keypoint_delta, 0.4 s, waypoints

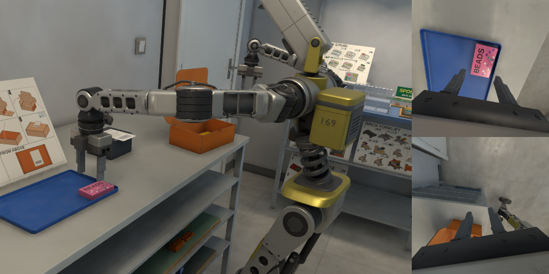R 226 349 1791, 0 100 0, 99 0 -11, 35. L -275 468 1019, 0 100 0, 85 0 -53, 64. Base. Camera 540, 3 31 95, 100 -10 0

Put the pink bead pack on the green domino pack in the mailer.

R500500500 L508545510499501499499501500 B500500500
